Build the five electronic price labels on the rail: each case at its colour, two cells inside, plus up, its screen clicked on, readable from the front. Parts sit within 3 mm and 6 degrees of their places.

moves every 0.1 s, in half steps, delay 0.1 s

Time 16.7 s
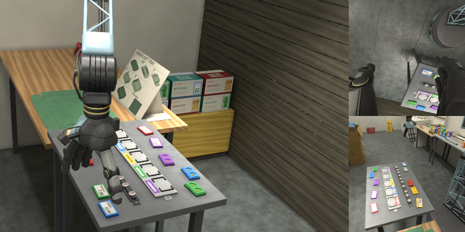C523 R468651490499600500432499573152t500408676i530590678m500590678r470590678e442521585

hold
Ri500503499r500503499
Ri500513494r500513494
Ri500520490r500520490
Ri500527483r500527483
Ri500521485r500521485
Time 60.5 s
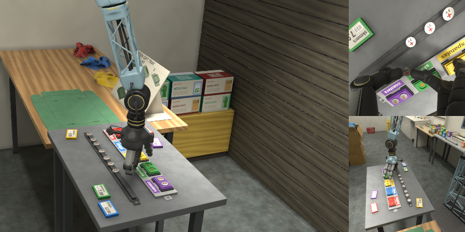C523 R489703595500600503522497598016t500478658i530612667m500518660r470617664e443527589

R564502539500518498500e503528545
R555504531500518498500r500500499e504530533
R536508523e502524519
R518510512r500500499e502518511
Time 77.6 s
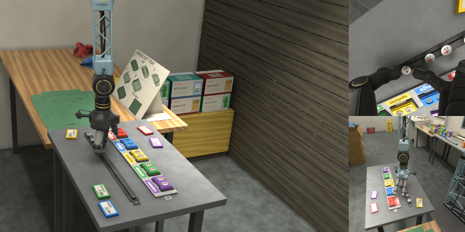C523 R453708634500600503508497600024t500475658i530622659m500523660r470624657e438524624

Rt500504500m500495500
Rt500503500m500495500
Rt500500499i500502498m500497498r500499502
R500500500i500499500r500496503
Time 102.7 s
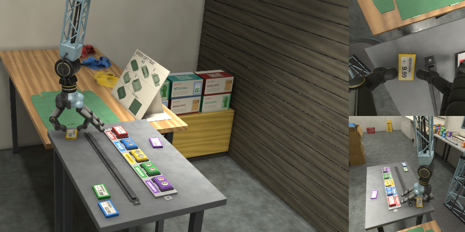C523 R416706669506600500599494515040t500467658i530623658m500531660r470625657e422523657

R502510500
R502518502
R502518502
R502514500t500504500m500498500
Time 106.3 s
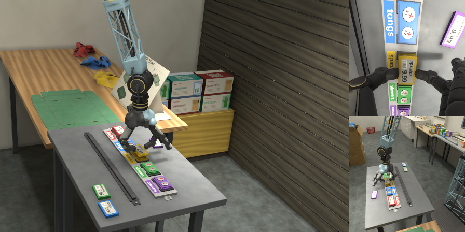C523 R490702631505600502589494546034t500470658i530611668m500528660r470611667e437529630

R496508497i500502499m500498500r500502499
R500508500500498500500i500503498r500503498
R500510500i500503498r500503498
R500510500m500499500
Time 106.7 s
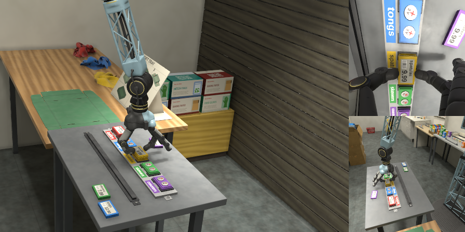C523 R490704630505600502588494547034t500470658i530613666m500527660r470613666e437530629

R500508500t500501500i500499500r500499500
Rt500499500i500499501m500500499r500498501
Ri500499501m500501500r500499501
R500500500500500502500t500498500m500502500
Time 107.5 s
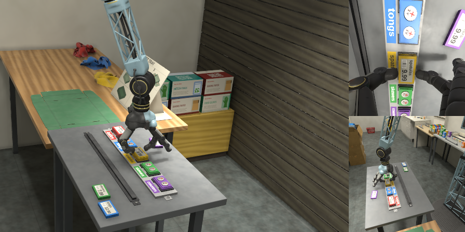C523 R490703630502600501589498546038t500468658i530613666m500530660r470613666e437531632

R502494500t500507500m500494500
Rt500510500m500491500
R502500500t500511500m500489500
R502502500t500509500m500489500
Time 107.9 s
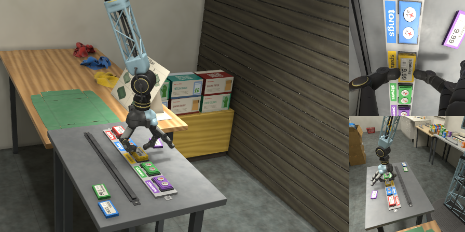C523 R490702630501600500589499546024t500475658i530624657m500523660r470624657e436531633

R502504500t500507500m500495500
R500506500t500498500
R500510500t500497499i500498502m500498499r500498502
R500512500t500499500i500501500m500498500r500501500
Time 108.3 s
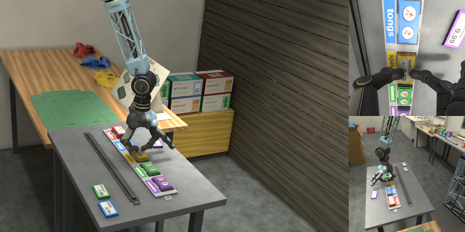C523 R490704631501600500589499546012t500481658i530624657m500516660r470624657e436532633

R498516500t500504500m500498500
R496522499t500501500i500499501m500499500r500499501
R496532499i500496503r500496503
R496538499i500496504r500496504
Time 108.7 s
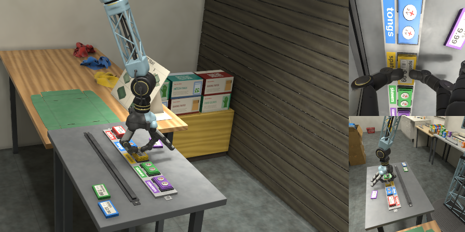C523 R490705630501600500589499546009t500481656i530624657m500514658r470624658e436533633

R496536499i500496503r500496503
hold
hold
R498520500i500499501r500499501
R498508500t500497504i500501499m500503504r500501500
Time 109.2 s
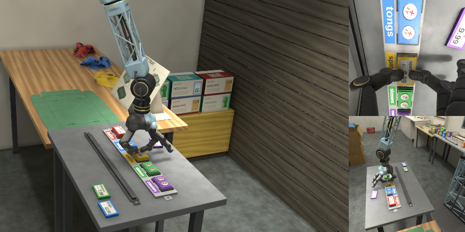C523 R490706630501600500589499546009t500481654i530619662m500514656r470619662e437534633

R500496500t500493504i500504497m500509504r500504497
R500488500t500490504i500506495m500513503r500505496
R500478500t500489503m500513502
R503476505t500494501r500503497
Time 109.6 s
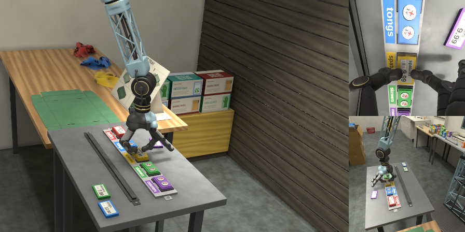C523 R490704630501600500589499546021t500476657i530622659m500520660r470622660e436532633

R513484527500504498500m500503500
R522494555500510498500t500501500m500499500
R532500579500514498500t500498500m500501500r500504497
R535502592500514498500t500496500m500504500
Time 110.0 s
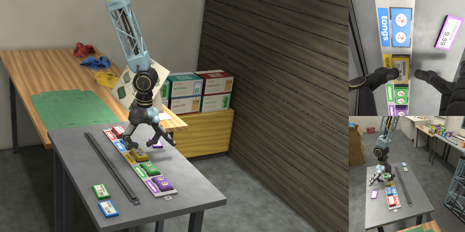C523 R493701636502600501590498543033t500471658i530624657m500527660r470621660e435531637

R539500595501514496500r500502498e473536566
R537502593501512496500r500501499e474540560
R531510581503512496500e480548549
R526520564503512496500e485550536
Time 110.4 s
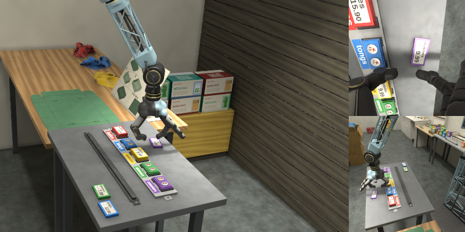C523 R501701656503600500594497533040t500468658i530624657m500531660r470625657e429539650

R517524538e490538519
R509522516500502498500e500526502
R501514504e503512496
Re500502500
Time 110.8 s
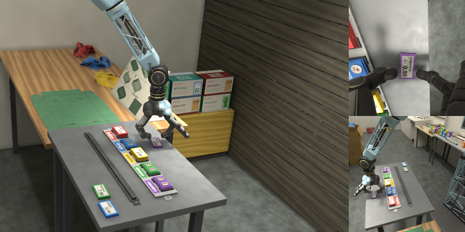C523 R505706665505600501596495528041t500467658i530625657m500531660r470625657e427548655

R500500500
hold
R500502500
R502508500
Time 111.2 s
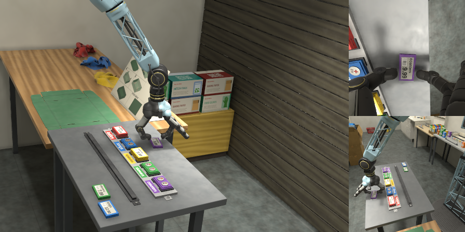C523 R505706666505600501596495528041t500467658i530625657m500531660r470625657e427549656

R502516500
R502518500
R500514500t500503500m500498500
R500508500t500507500m500495500
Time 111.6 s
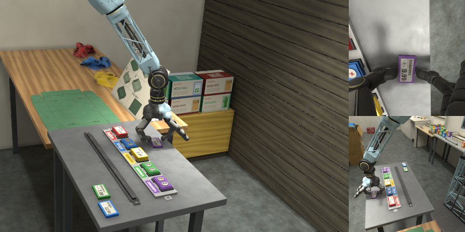C523 R505709666505600501596495528041t500467658i530625657m500531660r470625657e427552655

R500504500t500506500m500495500
Rm500495500
Rt500499500m500498499r500499500
Rt500500499i500495504m500496498r500495504
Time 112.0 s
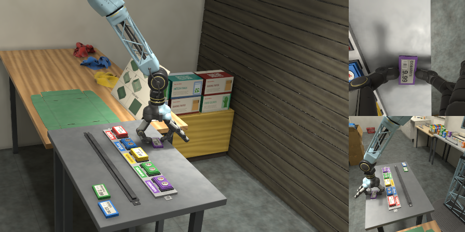C523 R505710666505600501596495528034t500471658i530625657m500528661r470625657e428553655

Ri500493506r500493506
R500492498t500501499i500492506r500495504
R501480496i500493506r500494505
R503462484500498500500i500493505r500494505
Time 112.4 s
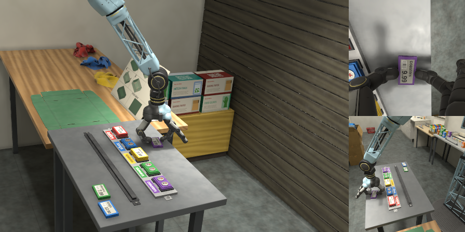C523 R505709665505600501596495528034t500470658i530617663m500527660r470618662e428552655

R503452466500496500500r500494504
R507460434500494500500
R510480408500494500500i500499501r500497502
R512494396500494500500
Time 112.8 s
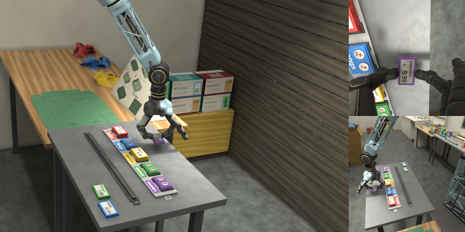C523 R506701655506600501595494531034t500470658i530611667m500527660r470611667e430543651

R512500396500492502500
R512498396500492502500
R512500396500494500500
R512500396500494500500
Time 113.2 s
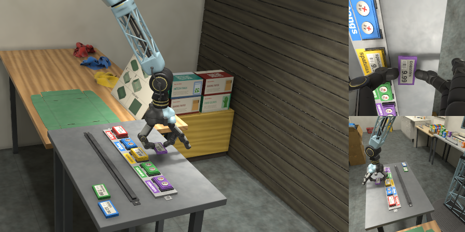C523 R509701633505600502593495536034t500470658i530611668m500527660r470611668e436538636

R510500396500494500500e521496433
R512498396500494500500
R512498396500494500500
R512498396500494500500
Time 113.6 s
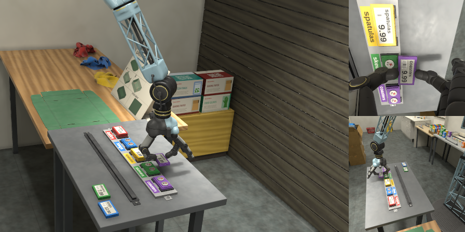C523 R511701610505600502591495541034t500470658i530611668m500527660r470611668e441537620

R512500396500494500500
R510502408500494500500
R508504424500494500500
R504506450
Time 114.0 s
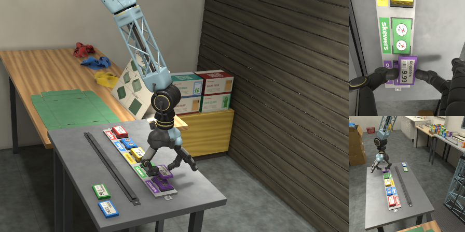C523 R514701589505600502589495545034t500470658i530611668m500527660r470611668e444538604

R501508472
R500506488
hold
R500500500
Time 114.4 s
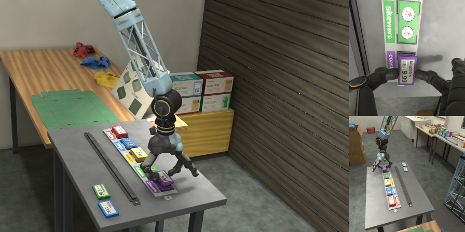C523 R514702584505600503589495546034t500470658i530611668m500527660r470611668e445539598

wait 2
R498506500i500500499r500501499
R494512499i500501499m500498499r500502499
R494514499500498500500i500503498m500498500r500503498
R498512500t500501500m500499500
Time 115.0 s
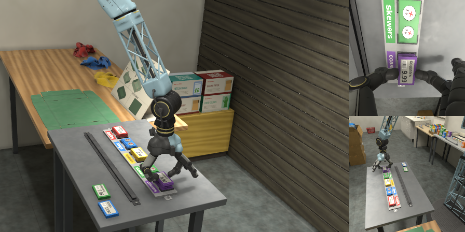C523 R514704583505600502589495546034t500470658i530611667m500527660r470612667e445540598

R500508500t500501500i500499501r500499500
R500504500t500499500i500497502m500500499r500498501
Rm500501500
R500500500t500498500m500502500
